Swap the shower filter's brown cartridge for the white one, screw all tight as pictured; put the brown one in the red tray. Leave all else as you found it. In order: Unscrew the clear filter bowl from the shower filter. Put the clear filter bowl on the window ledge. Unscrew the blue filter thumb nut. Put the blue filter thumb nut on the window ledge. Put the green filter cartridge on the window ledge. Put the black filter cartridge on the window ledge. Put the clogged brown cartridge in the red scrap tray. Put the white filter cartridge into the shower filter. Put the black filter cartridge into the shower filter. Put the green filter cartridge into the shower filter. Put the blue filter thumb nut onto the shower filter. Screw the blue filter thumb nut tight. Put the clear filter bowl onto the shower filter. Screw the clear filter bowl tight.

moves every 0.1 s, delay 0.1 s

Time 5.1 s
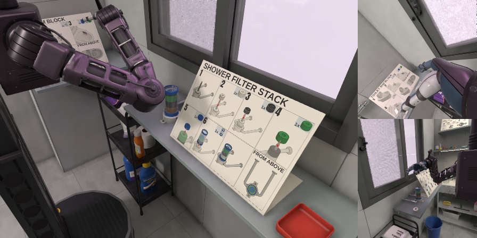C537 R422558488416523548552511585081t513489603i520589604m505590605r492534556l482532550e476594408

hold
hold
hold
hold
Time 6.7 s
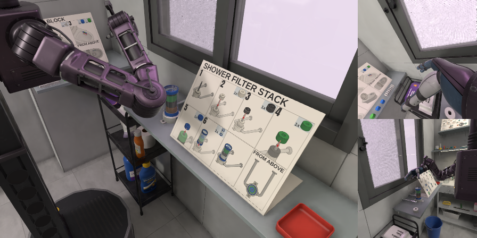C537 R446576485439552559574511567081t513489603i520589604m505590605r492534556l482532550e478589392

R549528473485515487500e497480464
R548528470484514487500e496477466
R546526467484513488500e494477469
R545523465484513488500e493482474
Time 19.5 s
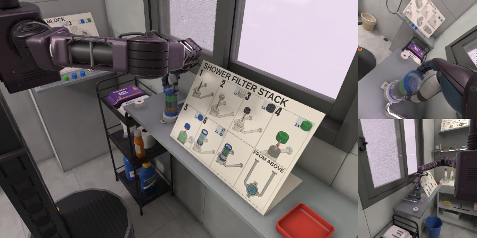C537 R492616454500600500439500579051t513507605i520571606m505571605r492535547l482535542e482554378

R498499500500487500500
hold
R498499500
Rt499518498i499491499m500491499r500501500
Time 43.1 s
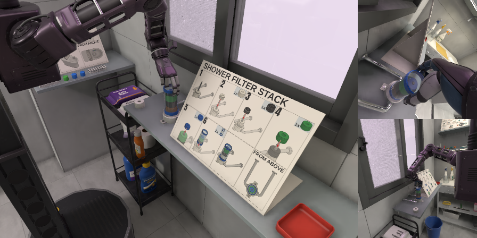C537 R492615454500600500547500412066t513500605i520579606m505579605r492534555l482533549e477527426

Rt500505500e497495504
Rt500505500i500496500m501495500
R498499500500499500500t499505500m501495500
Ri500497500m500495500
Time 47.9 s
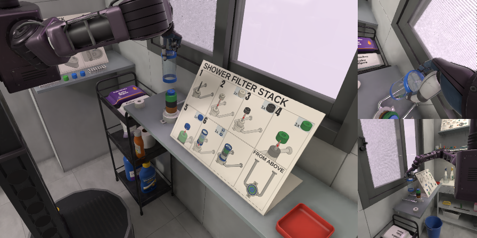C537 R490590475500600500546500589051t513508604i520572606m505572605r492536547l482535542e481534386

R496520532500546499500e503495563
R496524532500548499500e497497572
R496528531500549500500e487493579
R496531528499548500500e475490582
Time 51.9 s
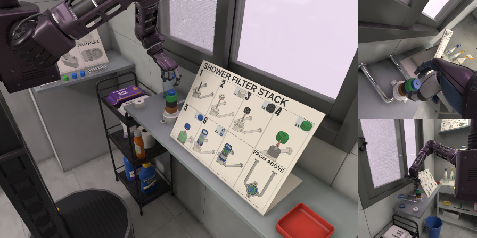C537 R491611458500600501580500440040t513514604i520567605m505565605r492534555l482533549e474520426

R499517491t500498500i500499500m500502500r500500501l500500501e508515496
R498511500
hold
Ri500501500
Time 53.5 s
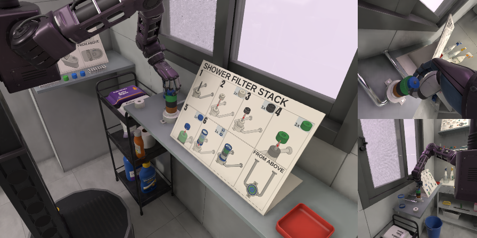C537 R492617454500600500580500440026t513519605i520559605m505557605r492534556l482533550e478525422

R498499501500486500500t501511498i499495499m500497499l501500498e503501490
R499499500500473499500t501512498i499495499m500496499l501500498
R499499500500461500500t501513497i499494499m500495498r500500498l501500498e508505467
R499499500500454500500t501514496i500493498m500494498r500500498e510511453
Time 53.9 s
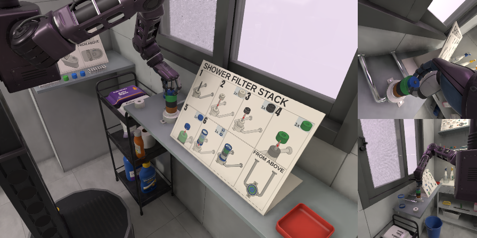C537 R492617454500600500593500463023t513521605i520557605m505556605r492534553l483533548e479525418

R499500500501451500500t500516495i499492498m500493497r500500498l500500498e509517443
R498500501501450500500t501518494i499491497m500492497r500500498l500500498e506526435
R498500501500449500500t501520494i499490498r500500498e502535429
R498499500500449500500i499490497m500491497r500500498l500500498e495538433
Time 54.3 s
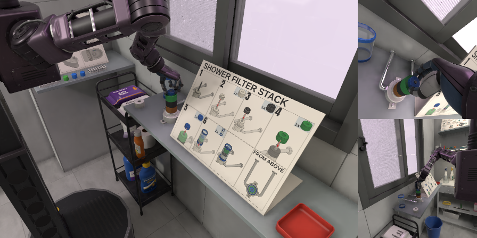C537 R492617454499600500594501533022t513522604i520557605m505557605r492534551l482533546e482532396

R498499500501451500500t502519494r500500498e490532447
R498500500501453500500l500501499e489522461
R498500500501458500500
R498500501500465500500r500501499l500501499
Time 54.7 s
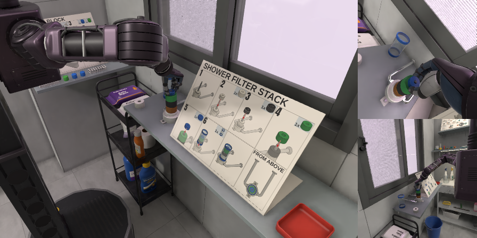C537 R492617454500600500550500586022t513523604i520558605m505557605r492533549l482533544e480544374

R498499501500470500500e500493503
R499499501500471500500e501504501
R499500501500469500500e501515496
R498499500500468500500r499501499l500501500e502525497
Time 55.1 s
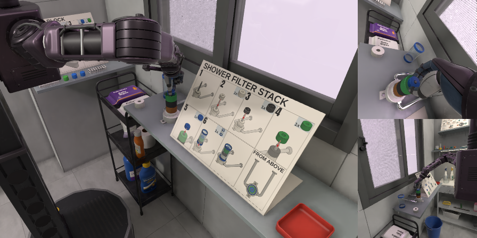C537 R492617454500600500508500600022t513522604i520558605m505557605r492534548l482534543e479543373

R498499500500465500500
R498500500500458500500
R497499501500455500500
R497499501501459500500
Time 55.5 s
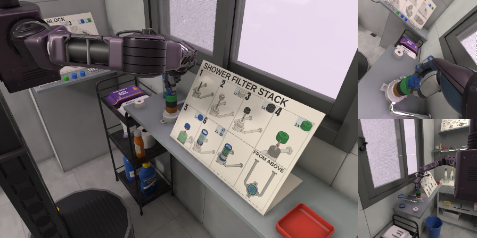C537 R492617454500600499455500589022t513523604i520557605m505557605r491535547l482535543e481551375

R497499500501469500500
R497499500500484500500
hold
hold
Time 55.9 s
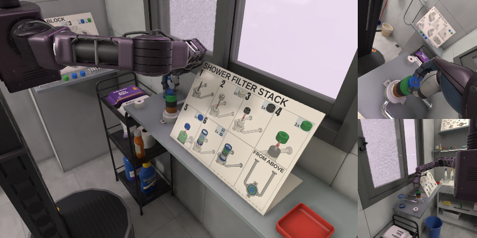C537 R492617454499600501426499567022t513522604i520557605m505556605r491535547l482535543e484554383

Rt502517495i499492498m500492497r500501500
R498499500t501507499i499497500m500497499
Rt500499500i500501500m500501500r500499500
R498499500500503499500t500497500i500503500m500503500r500499500
R498500500500514499500t500496500i500505500m500505500
R499500499499527499500t501492500i500508500m500509500r500500502l500499502
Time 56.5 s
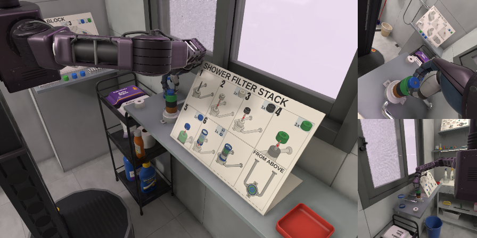C537 R492617454500600500429499570027t512519605i520559605m505558605r491535548l482535543e484554383

R499499499499540499500i500505500m500507500r500499503e490491473
R499499500500547500500t500496500i500503500m500504500l500498505
R498499501501545500500i500501500r500499505l500500503
R498499501501540500500l500500503
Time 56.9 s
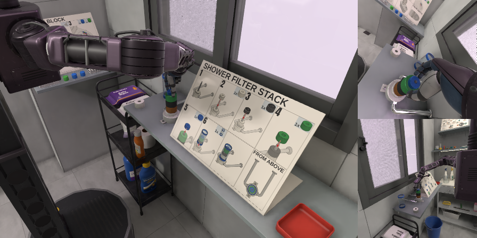C537 R492617454500600499479501598040t513512605i520565605m505566605r491534550l482533546e481551374

R498499501500537500500e495500489
R498500501500537500500r500500502
R499500500500538500500l501500501
R500499501500542500500
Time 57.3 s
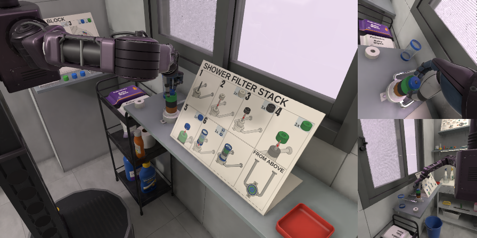C537 R491617454500600499532501595040t513513605i520565605m505566605r492533554l481534548e478551369

R500499501500547499500
R500499502501551499500l500499501
R500499502501552499500e514497535
R499500502500552500500e515479550
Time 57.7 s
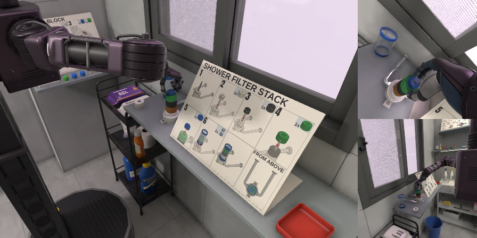C537 R492617454499600500585500553040t513513605i520565605m505566605r492533555l482533549e481554375

R498501502499551500500e510454568
R499500501498552500500e501443575
R502497499498553499500e491450572
R501497499498553499500e487465562
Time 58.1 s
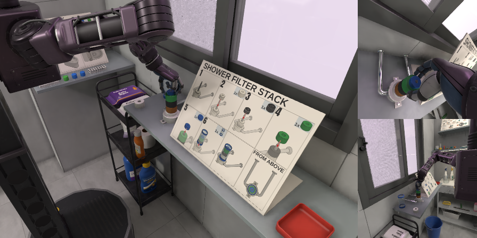C537 R491617455499600501598501483040t513513605i520565605m505566605r492533555l482533550e485539400

R500498499499553500500e487480550
R499499499499549500500e489489538
R499499500499541500500e491494528
R499498501499528500500
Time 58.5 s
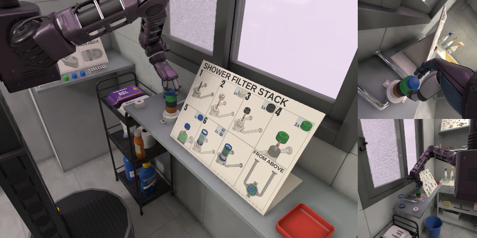C537 R492617454500600501562500422040t513513605i520565605m505566605r492533555l482533550e480529421

R499499501500513500500e497499508
hold
hold
hold
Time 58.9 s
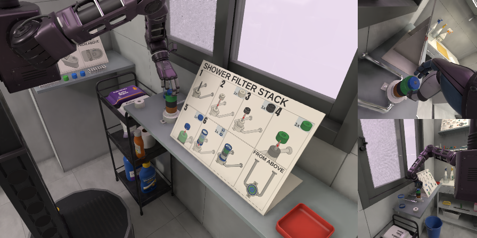C537 R492617454500600501547500412040t513513605i520565605m505566605r492533555l482533550e478528426

Rt500505500i500495500m501495500
Re498497503
Rt500505500
R498499500500499500500t500505500i500495500m500495500e497495503
Rt500504500m500495500e497496503
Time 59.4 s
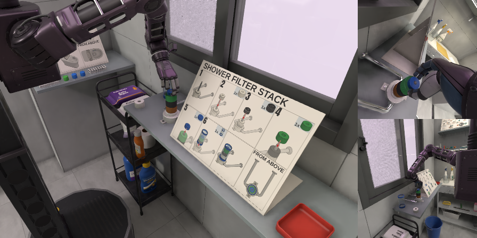C537 R492617454500600500547500412032t513517605i520561605m506561605r492533555l482533550e478527426

Rt500504500i500496500m500495500
R499499500500499500500t500500499i500495500m500495500
Rt500505499i500498500m500498500
R499499501500499500500t501512497i499496499m499496498r500501498l501500498
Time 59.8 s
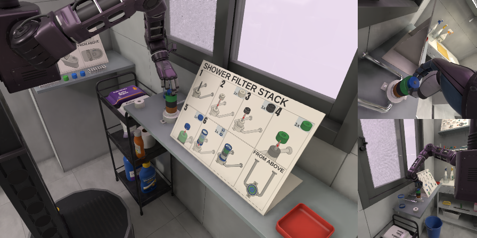C537 R492617454500600500548500412026t513519605i520557605m506557606r492533555l482533550e477526427

R498499501500497500500t501520495i499494498m499494497r500500497
R498499501500486500500i499493498m499493497
R499499500500473500500t501518495i499491497m500491497r500500498l501500498e502496489
R499499499500461500500i499490497r500500498e505497480
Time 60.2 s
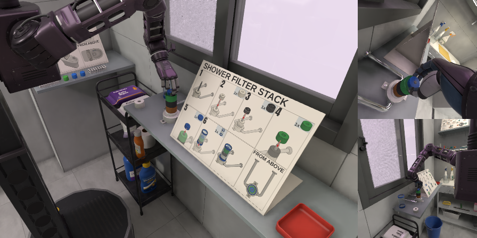C537 R492617454500600500556500417023t513521604i520557605m505557605r492533553l482533548e477526427

R499499500500453500500r500500498l500500498e507500471
R499499500500450499500i499491498r500500498l500500498e509504462
R499499501500449500500e511512451
R498499501500449500500r500500498l500501498e512523438
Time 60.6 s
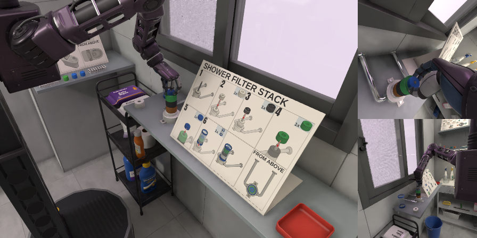C537 R492617454500600500594500466023t513521604i520557605m505556605r492533551l482533546e480526415

R498499501501449500500e509535427
R498499501501449500500e501541427
R498499501501449500500r500501499l500501499e493539434
R498499501501449500500e488534443
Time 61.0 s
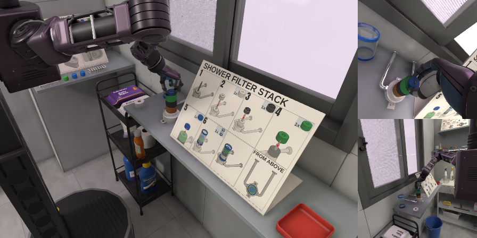C537 R492617454499600500592501539023t513521604i520557605m505557605r492533549l482534544e483538388

R498500500500450500500e488523459
R498499500500455500500
R498499500501463500500r500501499
R498499500501467500500
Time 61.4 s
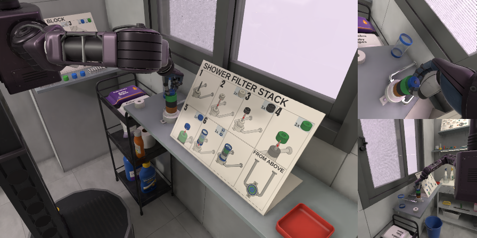C537 R492617454500600499545501590023t512522604i520557605m505557605r492534548l482535543e479547371

R499499500500467500500e501503500
R499500501500466500500e503516501
R498499500500465500500e504524503
R498499500500459500500t502517495r499501499
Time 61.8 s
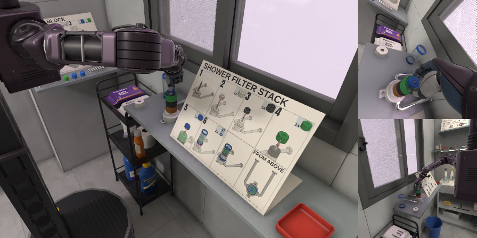C537 R492617454500600500498500600023t512521604i520557605m505557605r492535547l482535543e479549371

R498499500500453500500
R497499500500455500500
R497499500500463500500
R497499500500478500500
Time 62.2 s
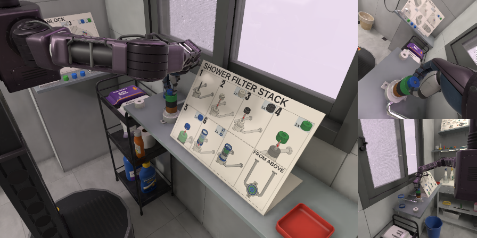C537 R492617454500600500440500580023t512521604i520557605m505557605r491536547l482535543e483555379

R498499500500491500500
hold
hold
Rt502514497i499492498m500493498
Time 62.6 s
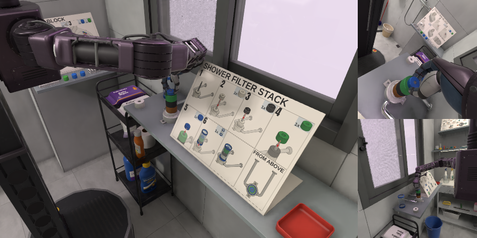C537 R492617454499600500426499567023t512521604i520557605m505556605r491536547l482535543e484556383

R498499500500501499500t501505499i499497499m500497499
Rt500499500i500501500m500501500
R498499499500504499500t500498500i500503500m500503500
R498499499500515500500t500496500i500505500m500505500
R499499500499527500500t500493500i500508500m500509500r500498502l500499503
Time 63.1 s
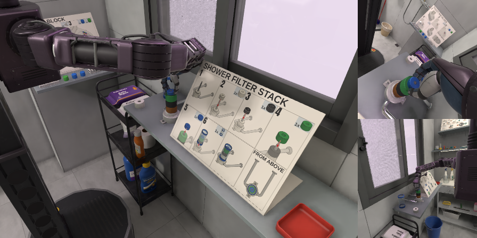C537 R492616454500600500429500570028t512518605i520559605m505559606r491536547l482535543e484556383

R499500500499539499500r500498505
R499500500500546499500t500497500i500504500m500504500r500499504l501498503
R498499500501546500500r500501504l501499504e489488477
R498499501501543500500r500500504
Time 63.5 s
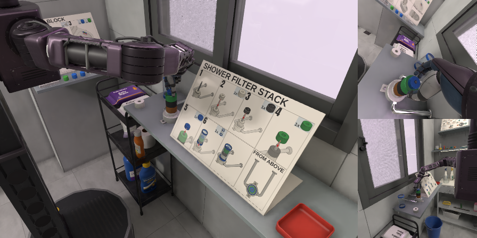C537 R492617454500600499479501598041t512513605i520566605m505566606r491534551l482533546e480555373

R498499501500540500500e495501489
R498499501500541500500l500500501
R500500500500542500500r500500502l500500501
R500499501501545500500r500500501
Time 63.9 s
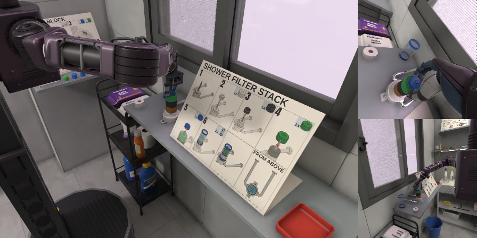C537 R491617454500600499537501593040t512513605i520566605m505566606r491534554l482533549e478554368

R500499502501550499500
R500499502500552499500
R499500502500552500500
R498501503500547500500e515476550
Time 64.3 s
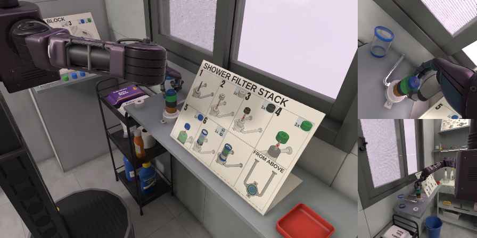C537 R492616454499600500588500547040t512513605i520566605m505566606r491534555l482533550e481556375

R499500502499543500500
R502497499498543499500e499431570
R502497498498547499500e491448568
R500498498498550500500e488466560
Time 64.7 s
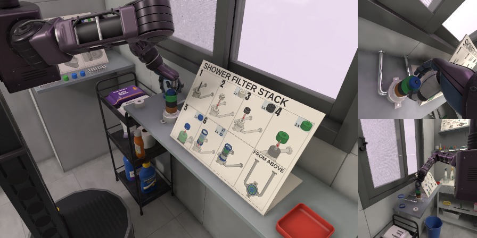C537 R491617455499600501599501485040t512513605i520566605m505566606r491534555l482533550e485539399

R500498499499552500500e487479551
R500499500499550500500e488488541
R499499500499543500500e491494529
R499498501499532500500e494498520
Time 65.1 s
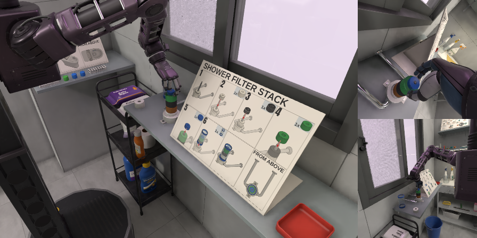C537 R492617454500600501564500423040t512513605i520566605m505566606r491534555l482533550e480529420

R498499501499516500500
R498499501500505500500
hold
R499499500
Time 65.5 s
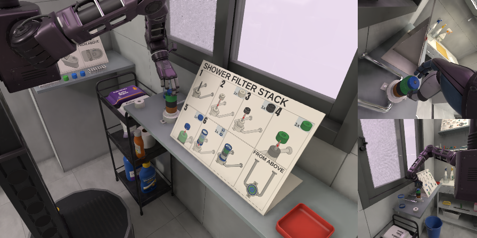C537 R492616454500600500546500411040t512513605i520566605m505566606r491534555l482533550e478529426

Rt500505500i500495500m500494500
R499500500500499500500e497496503
Rt500505500i500495500m500494500e496494505
Rt500505500i500495500m500494500
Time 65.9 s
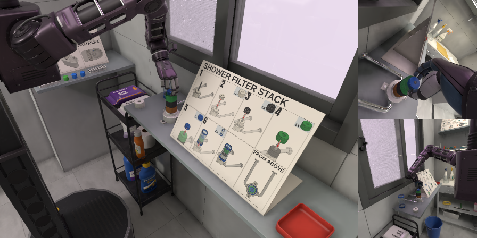C537 R492617454500600500547500412032t512517605i520562605m505561606r491534555l482533550e478528426

R499499500500499500500t500504500i500495500m500494500
R499500500t500504500i500494500m500494500
R499500500500499500500t500502499i500498499m500498499
Rt501509498i499496499m500496498r500500499l500500499
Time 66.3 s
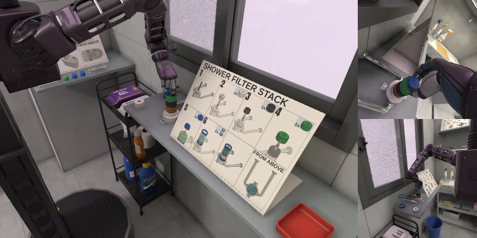C537 R492617454500600500548500412025t512519605i520557606m505556606r491534555l482533550e477527427

R498499501500499500500t502516496i499494498m500493497r500500497l501500498
Rt502519495i499492498m500492497
R499499501500494500500l501501498
R499499500500482500500i499491498m500490497r500500498l501500498
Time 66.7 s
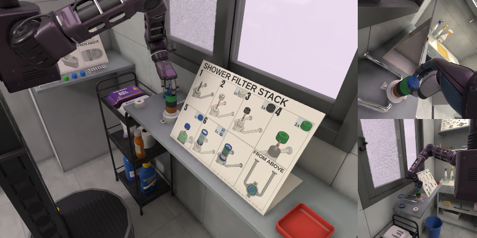C537 R492617454500600500549500413023t513521604i520557605m505556605r491534553l482533548e477527427

R499499500500469499500r500500498
R499499500500458499500r500500498l500500498e504495479
R499499500500452500500e508501468
R499500501500450500500t501518495m499491496r500500498l500500498e510506458
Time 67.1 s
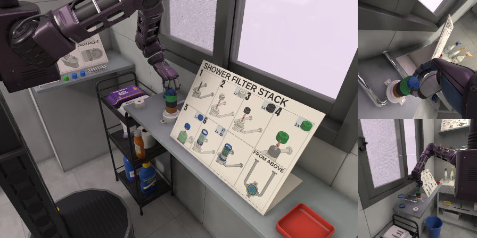C537 R492617454500600500584500446022t513521604i521557605m506556606r492534551l482533546e478525422

R498500501500449500500e512516446
R498500501500449500500e512528434
R498500501501449500500r500501498l500501499e507537427
R498499501501449500500e499540427
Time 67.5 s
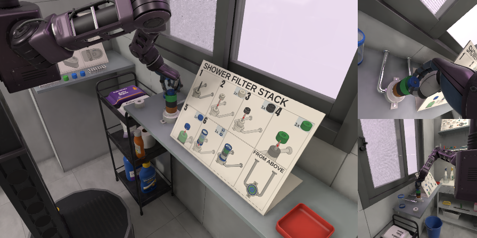C537 R492617454500600500598501518022t513522604i520557605m505556605r492534549l482533544e483531401

R498499500500449500500e491538436
R498500500500449500500e488532449
R498500500501452500500e489518467
R498500500501458500500
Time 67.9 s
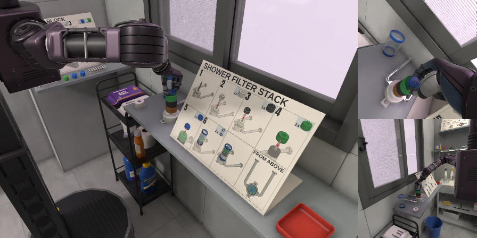C537 R492616454500600499561501580022t512522604i520557606m504556605r492534548l482534544e480546375

R498500500501465501500
R499500500500467501500e500500501
R499499501500467500500e501512499
R499499501500466500500e503519502
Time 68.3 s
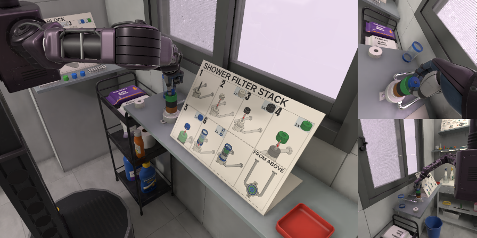C537 R492616454500600499512501599022t512522604i520557606m504556605r492534548l482534544e479546371

R499499500500463500500e505522507
R498500500500457500500i498490497r500501499l500501499
R498499500501454500500
R498499501501458500500
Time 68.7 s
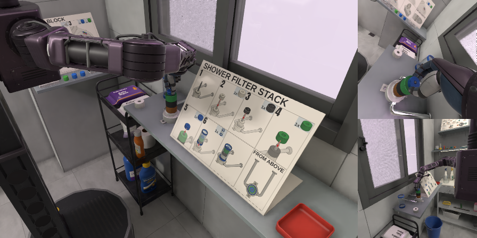C537 R492616454500600499457500590022t513522604i520557605m504556605r492535547l482535543e481554374

R498499501501467500500
R498499500500482499500
R498499500t500516495i499491498r500501500
Rt499512497i499493498m501493498
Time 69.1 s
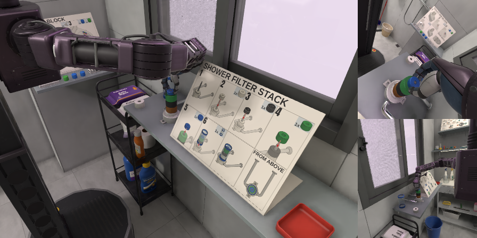C537 R492616454500600500426500567022t513522604i520557605m504556605r492535547l482535543e484556383

hold
Rt500508498i499496499m500496499
Rt501502500i500499500m499499500
R499499500500501500500t501499500i500502500m499501500
Rt501497500i500504500m500503500
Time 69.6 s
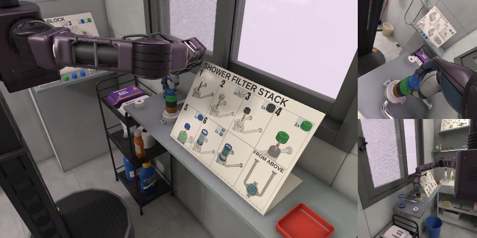C537 R492616454500600500426500567024t512520605i520557605m505556606r492536547l482535543e484556383

R499500500500505500500t501494500i500507500m500507500r500499501l500500501
R499500500500516500500t501492500i500508500m501509499l500499503
R498500500500529500500t500495500i500505500m501507499r500498505
R498499500500541500500m501503500r500500504l501498504
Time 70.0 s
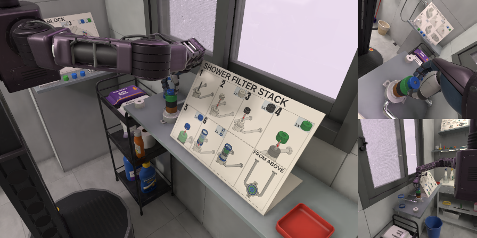C537 R492617454500600500434500575036t513515605i520564606m505563606r492535548l482535544e483556381

R498499499500547500500r500499503l500500503
R499499500500546499500r500500502e490487479
R498499501500542500500l500500501
R497499502501540501500r500500502l500500501e495502489
